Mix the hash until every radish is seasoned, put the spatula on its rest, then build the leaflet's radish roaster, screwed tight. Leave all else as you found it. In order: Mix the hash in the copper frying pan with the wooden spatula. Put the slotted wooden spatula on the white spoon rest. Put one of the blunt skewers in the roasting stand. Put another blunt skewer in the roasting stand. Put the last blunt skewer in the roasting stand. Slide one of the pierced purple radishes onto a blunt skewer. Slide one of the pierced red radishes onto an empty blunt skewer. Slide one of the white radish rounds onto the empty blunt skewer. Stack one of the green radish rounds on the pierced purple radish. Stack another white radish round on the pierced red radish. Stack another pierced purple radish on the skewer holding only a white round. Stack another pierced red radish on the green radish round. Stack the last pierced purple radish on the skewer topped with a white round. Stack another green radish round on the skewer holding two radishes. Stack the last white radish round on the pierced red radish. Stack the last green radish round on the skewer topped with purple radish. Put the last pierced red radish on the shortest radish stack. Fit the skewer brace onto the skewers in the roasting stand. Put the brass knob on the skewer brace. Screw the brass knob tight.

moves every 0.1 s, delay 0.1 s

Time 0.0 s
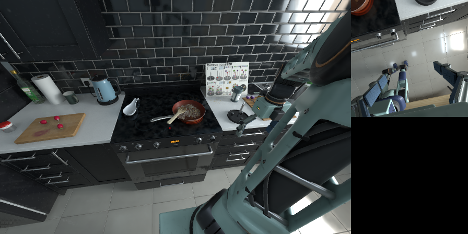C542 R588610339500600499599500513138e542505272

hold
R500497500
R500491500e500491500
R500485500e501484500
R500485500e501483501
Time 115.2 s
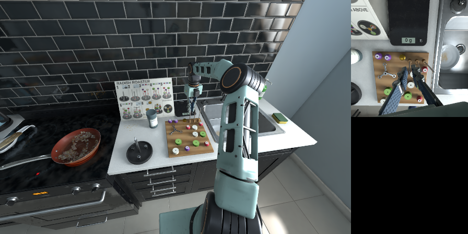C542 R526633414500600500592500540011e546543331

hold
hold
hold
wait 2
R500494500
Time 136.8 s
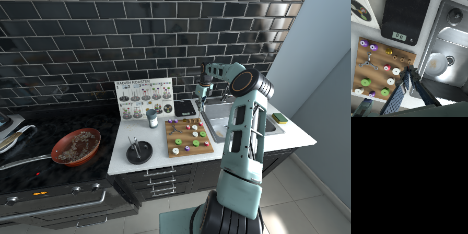C542 R543634417500600500577500564004e555547331

hold
hold
R500494500
R500488500
R500480500
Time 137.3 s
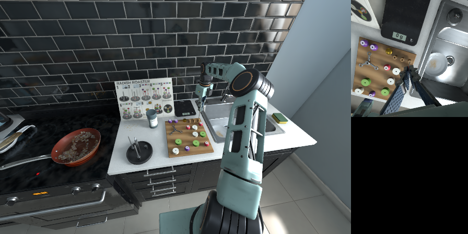C542 R543633417500600500577500564004e555547331

R498476499
R491477495
R481481488500498500500
R467489479499493500500e496482487
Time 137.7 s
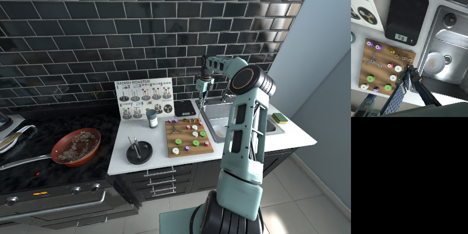C542 R541624416500600500577500564004e553543329

R455496471499489500500e495479485
R450500468499487500500e492479484
R448500467500486500500e489480485
R449500467499487500500e488483487
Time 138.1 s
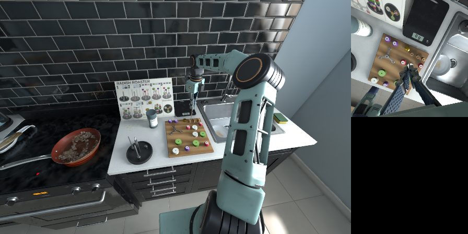C542 R524621405500600500567500574004e550534323

R449500467499487501500e487486490
R448500467499486501500e486488491
R450501467499487500500e485490493
R449501467499487500500e484492495
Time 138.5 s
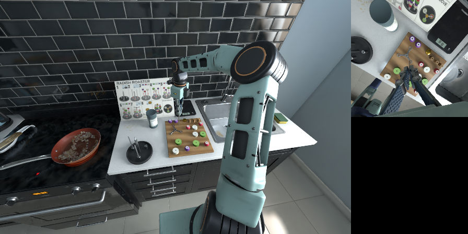C542 R502621391500600500551500586004e544527318

R448501467500487501500e483494497
R449501468500487501500
R449501468500487500500
R450502468499487500500
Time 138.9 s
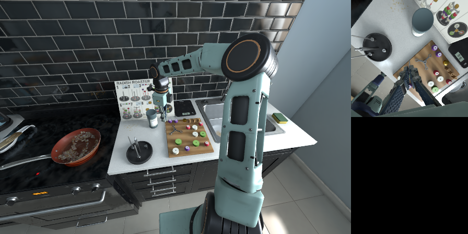C542 R479621377500600500533499594004e537524316

R451503468499487501500
R456503471500488501500
R462503476500490500500e483504505
R473507483
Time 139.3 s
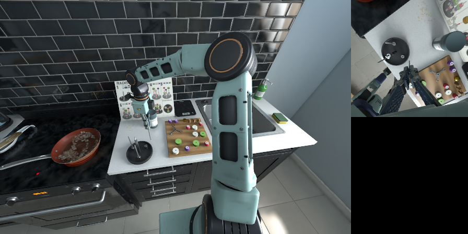C542 R458622364500600500514500599004e527523317

R484509490499498501500
R493506496
hold
R500500500
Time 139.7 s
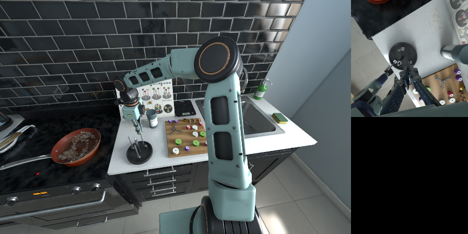C542 R450625359500600500509500600004e522526319

hold
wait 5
R501501500
R503501500
R505502500
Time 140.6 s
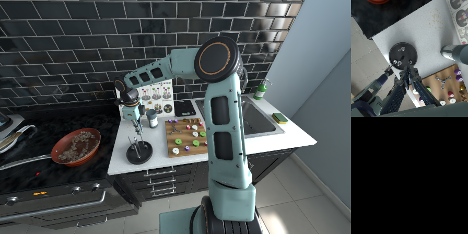C542 R450626359500600500509500600004e523526319

R505502500
R505502500
R505502500
R504503500
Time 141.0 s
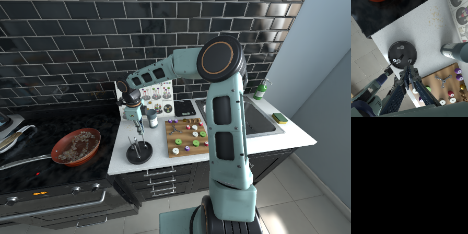C542 R452627359500600500509500600004e524525318

R501504500
R500506500
R500506500
R500506500
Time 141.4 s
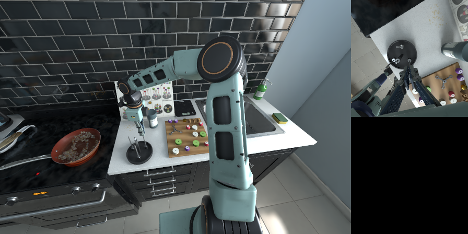C542 R453629359500600499509501600004e524525319

R500505500
R500505500
R500506500
R500506500
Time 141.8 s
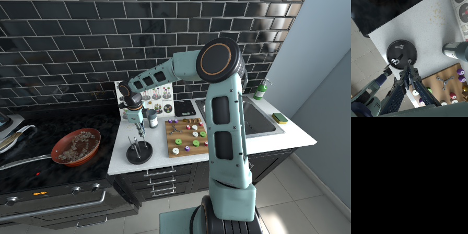C542 R453631359500600499509501600004e524526320

R500505500
R500505500
R500506500501500500500
R500506500
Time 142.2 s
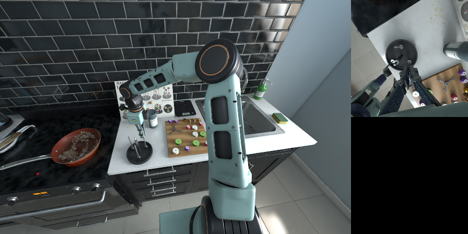C542 R453633359500600500509500600004e524527320

hold
hold
hold
R500500500500500500512
hold
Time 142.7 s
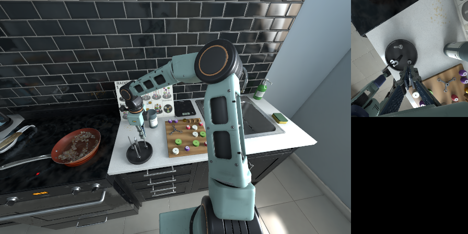C542 R453635359500600500509500600004e523527321

hold
hold
hold
hold
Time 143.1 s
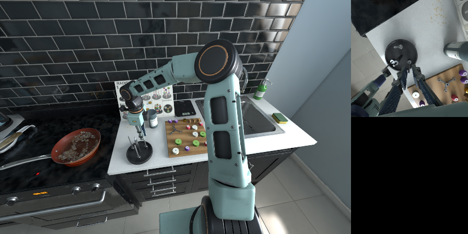C542 R453635359500600500509500600018e523527321

hold
hold
hold
R500487500
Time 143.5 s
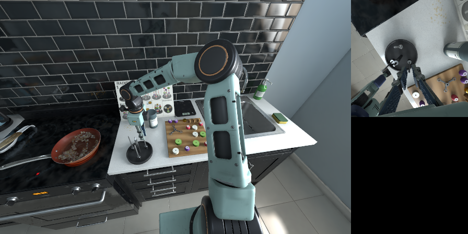C542 R453635359500600500509500600018e523527321

R503475500500500500522
R517471499500501500500
R533475498e525484480
R548484497500502500500e531483476
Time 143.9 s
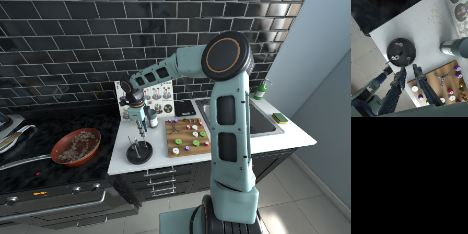C542 R458625358500600500510500600029e526523316

R555496496
R558508496499502499500
R556517497499502499500
R554525497
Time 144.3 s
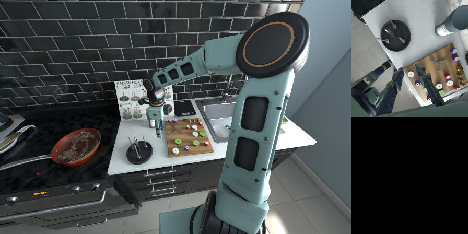C542 R481625357500600500512500599040e539516305

R552528497500501500500e523500491
R552530497500502499500e523503495
R550529497
R543528497500501499500
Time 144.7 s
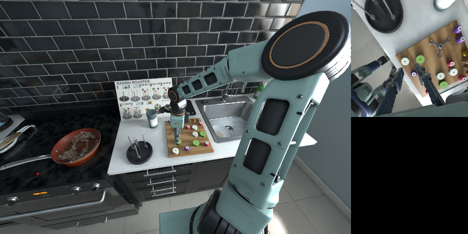C542 R504637355500600500514500599040e549516300

R534526498
R521523499500501500500
R509518500
R502510499
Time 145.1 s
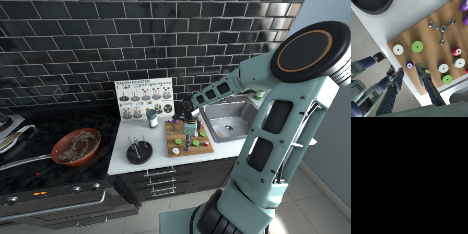C542 R516648354499600500515500599040e555518301

R500503499500500499500
hold
hold
hold
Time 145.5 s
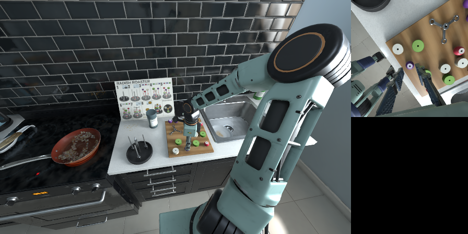C542 R516649354500600500515500599040e555519302

R500507501
R499514502
R498519501
R499518500
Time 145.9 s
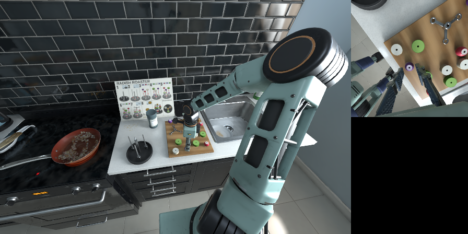C542 R516653354500600500515500599040e555521305

R500516500
R500512500
R500506500
hold
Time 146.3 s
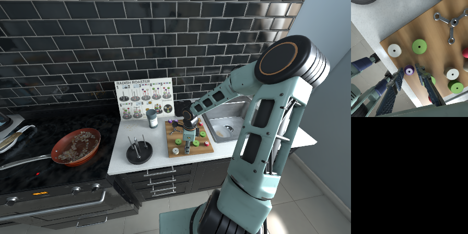C542 R516660354500600500515500599040e555524310

R500500500
R500500500500500500484
hold
hold
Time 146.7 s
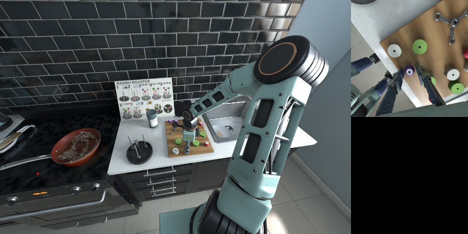C542 R516660354500600500515500599035e555524310

hold
hold
hold
R500486500
R497471500e502488482
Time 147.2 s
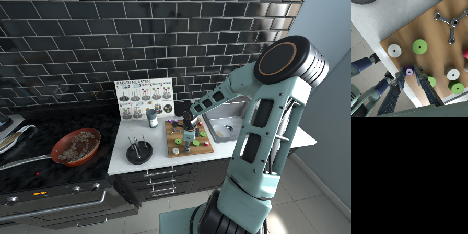C542 R516660354500600500515500599028e555524310

R482461500e495485481
R466458501e486486486
R455459501e480488491
R451462500499501500500e479492496
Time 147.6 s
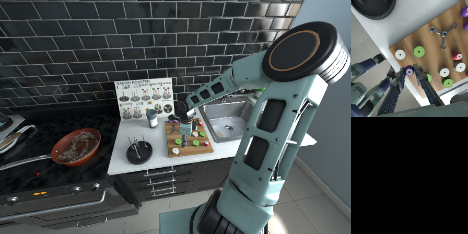C542 R509645355500600500515500599028e552518302

R448462500e478494499
R448464500e479497503
R444469500e478500509
R442477500e475505516
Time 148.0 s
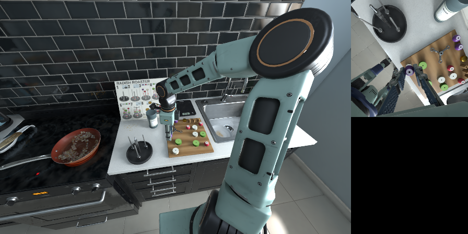C542 R487628355501600500517500599028e542515302

R439488501500501501500e471511523
R437497501e468516526
R437501501e464518526
R438501501e461519524
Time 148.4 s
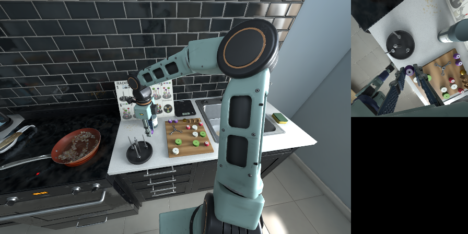C542 R462622355501600499517501598028e530519311

R443502500
R452502501
R465501501
R477500500
